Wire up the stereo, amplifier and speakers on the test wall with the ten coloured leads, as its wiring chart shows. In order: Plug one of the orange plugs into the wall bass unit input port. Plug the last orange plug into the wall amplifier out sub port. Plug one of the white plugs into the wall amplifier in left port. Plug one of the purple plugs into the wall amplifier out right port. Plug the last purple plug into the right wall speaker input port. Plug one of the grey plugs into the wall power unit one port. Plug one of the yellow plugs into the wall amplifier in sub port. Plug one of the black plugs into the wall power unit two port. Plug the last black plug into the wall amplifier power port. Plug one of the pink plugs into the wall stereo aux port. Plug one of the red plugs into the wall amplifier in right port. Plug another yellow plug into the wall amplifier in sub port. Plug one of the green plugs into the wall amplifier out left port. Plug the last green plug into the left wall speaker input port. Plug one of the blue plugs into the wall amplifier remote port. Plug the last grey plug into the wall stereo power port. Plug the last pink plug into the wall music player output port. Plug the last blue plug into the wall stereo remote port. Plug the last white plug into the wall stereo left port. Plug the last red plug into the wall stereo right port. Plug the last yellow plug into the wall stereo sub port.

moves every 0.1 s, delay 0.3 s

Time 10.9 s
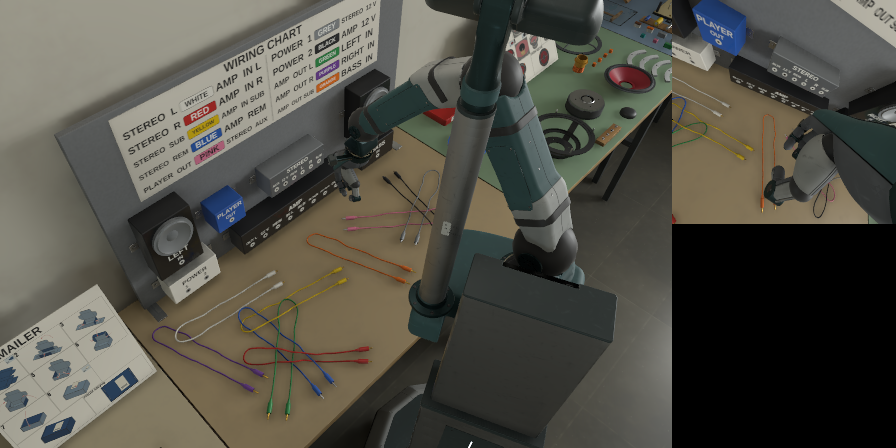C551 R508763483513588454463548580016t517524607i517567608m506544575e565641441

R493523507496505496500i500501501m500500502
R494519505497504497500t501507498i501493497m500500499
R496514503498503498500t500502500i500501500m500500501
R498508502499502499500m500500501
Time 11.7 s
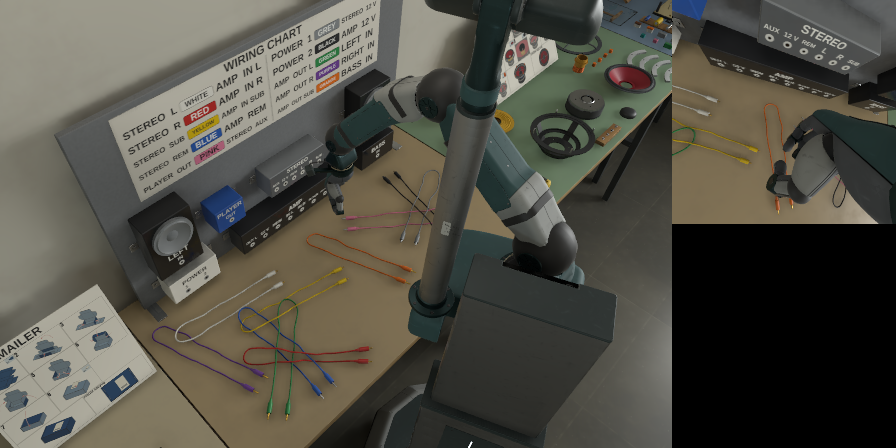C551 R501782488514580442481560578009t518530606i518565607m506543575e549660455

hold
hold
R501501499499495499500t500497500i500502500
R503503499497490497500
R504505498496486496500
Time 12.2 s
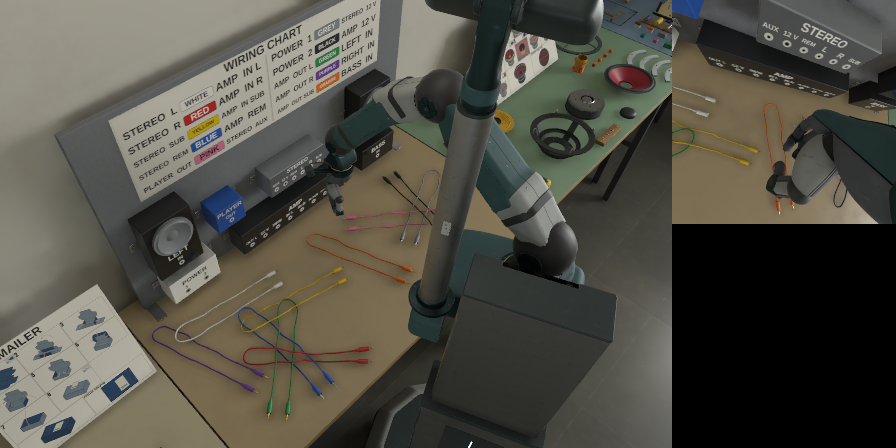C551 R501783488514580441482560578010t518529607i517565608m506543574e549661455

R505507498495483496500
R505508497494479496500
R506509497493477496500
R507510497491476496500
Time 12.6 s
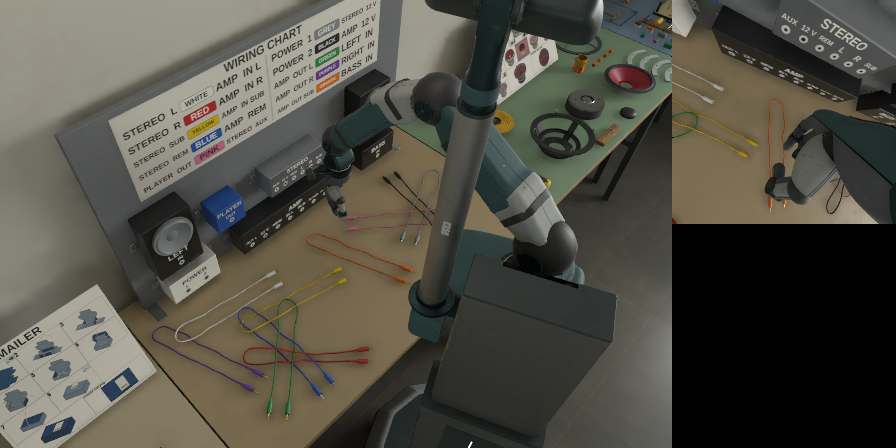C551 R503784488527576441472565571014t518526607i517567608m506543574e548663456

R507510496490475496500
R508510495490474497500
R508510495489474497500
R508510495488475498500
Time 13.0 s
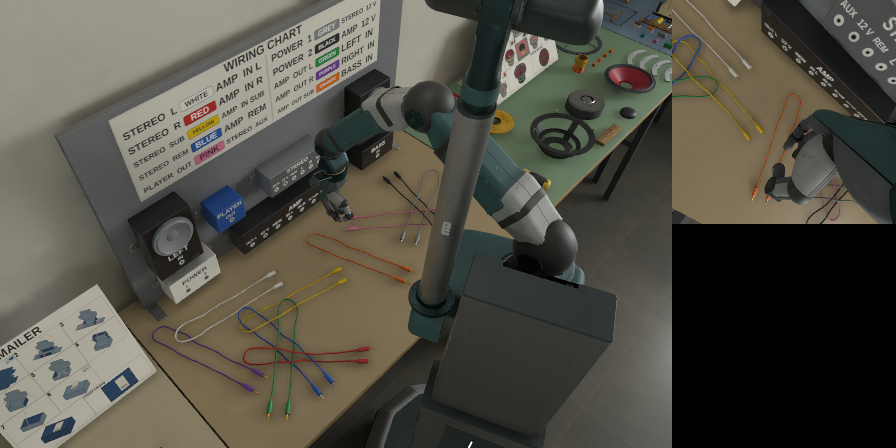C551 R507788487552567447455574550014t518526607i517567608m506543574e544670459

R508510496488475498500
R508510496487476499500
R509510495487476499500
R509509495486476500500
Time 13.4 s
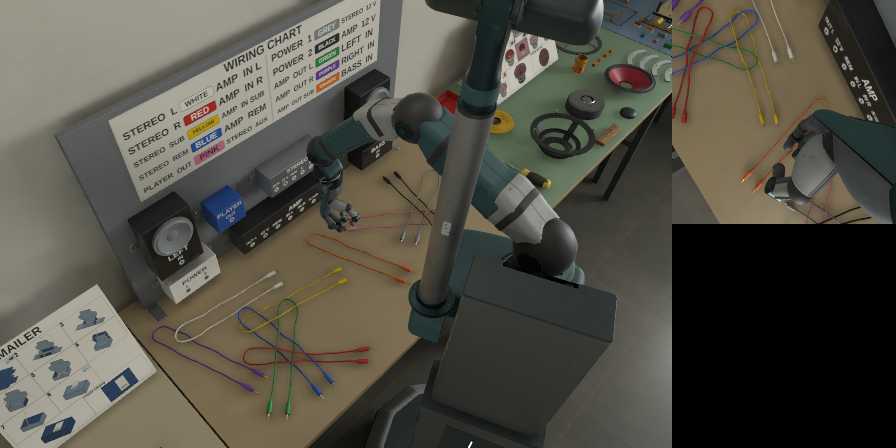C551 R511792485572557461445582516014t518526607i517567608m506543574e540678461

R509509495485476500500
R510509495485477501500
R510509495485478501500
R509509495484478501500
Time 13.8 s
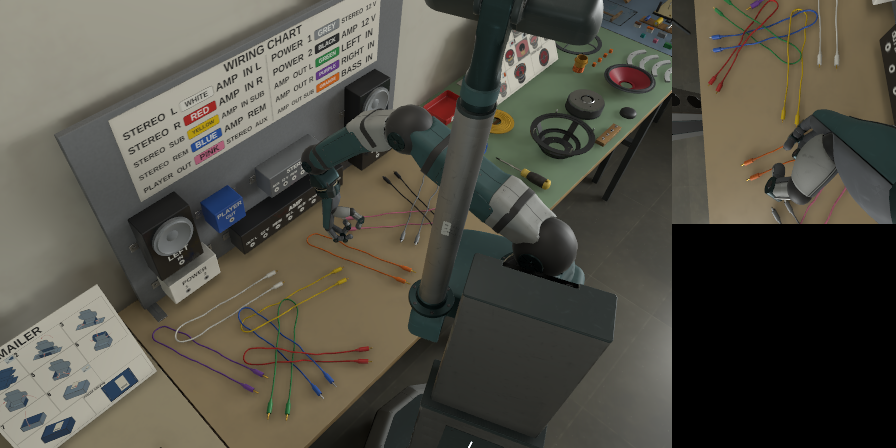C551 R515796484584550479446581478014t518526607i517567608m506543574e537686462

R510509494483478502500
R510509495482479502500
R510509495481479502500
R510509496481480503500
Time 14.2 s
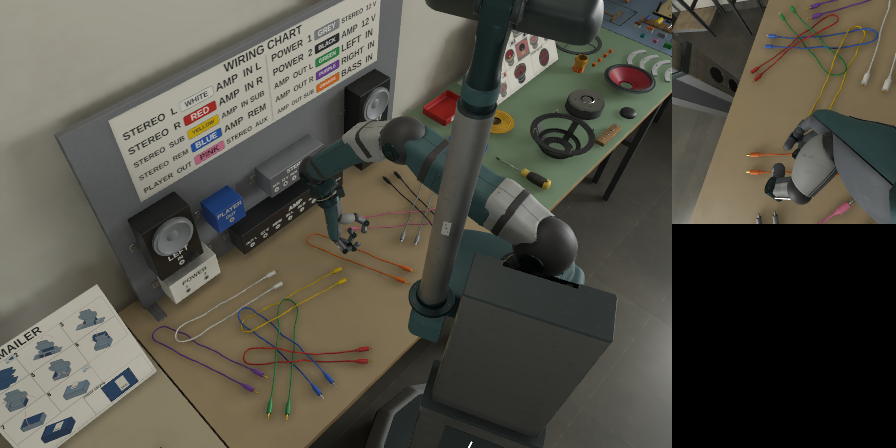C551 R519800482587549497458571443014t518526607i517567608m506543574e535694462

R511508496481481504500
R511508496480482504500
R511508496480483504500
R510507497481485504500
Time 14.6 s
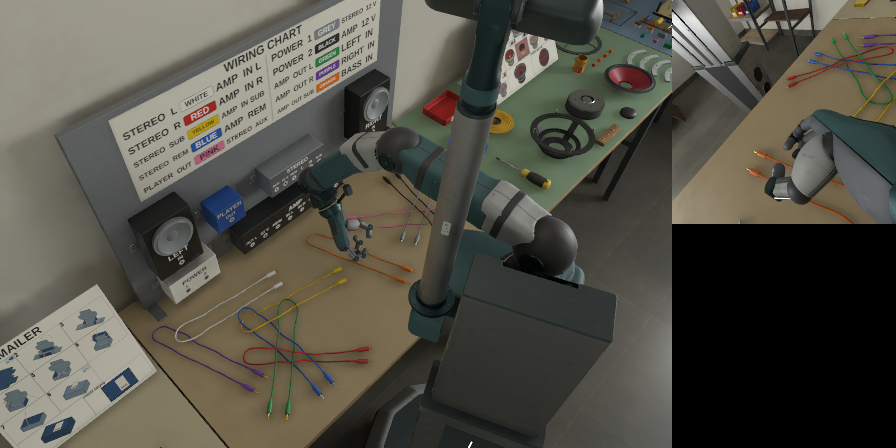C551 R524804481584554509478549415014t518526607i517567608m506543574e534701463

R510508497481486505500
R510510497483488505500
R511514496485491504500
R511520496490495502500
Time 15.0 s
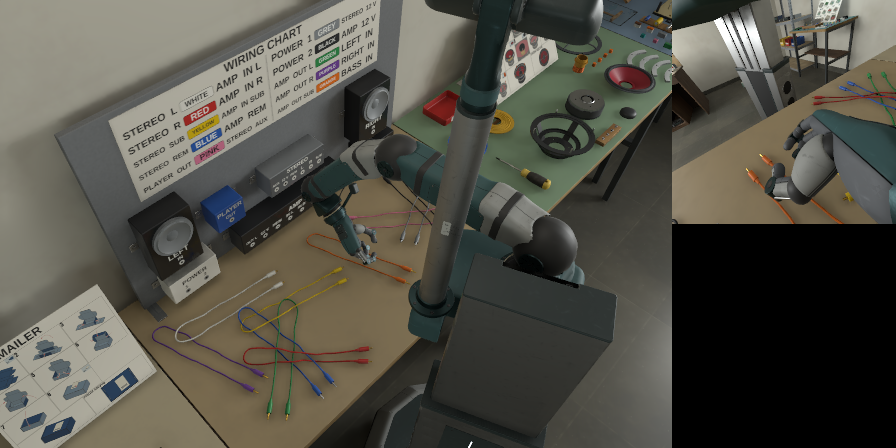C551 R528808480577563511498520402014t518526607i517567608m506543574e533707463

R511525496
R510523496499501500500
R509519497
R506513498
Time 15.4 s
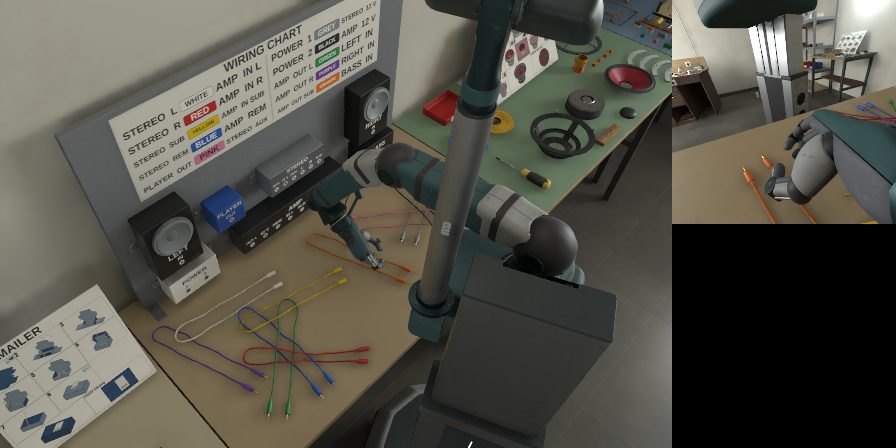C551 R533816478572569507509501400014t518526607i517567608m506543574e534714465

R504508499
R502504500
R501502500
hold
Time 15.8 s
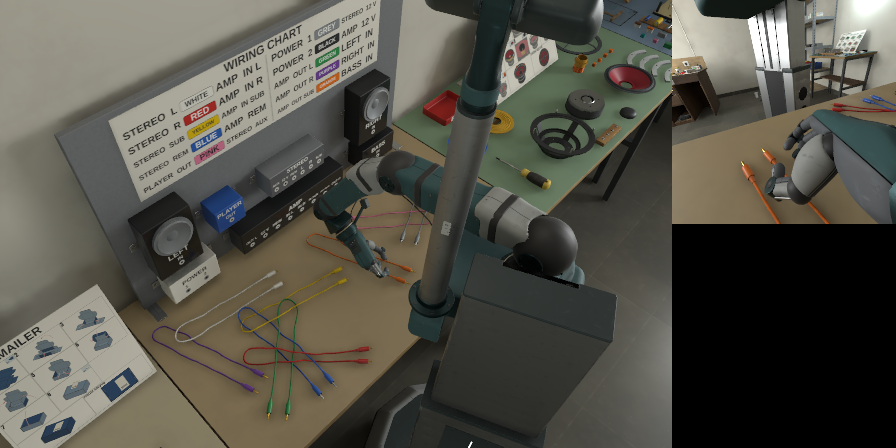C551 R536823477572569506508500400014t518526607i517567608m506543574e535720465

hold
hold
R508504496500501500500
R517509492
R521511490500502501500
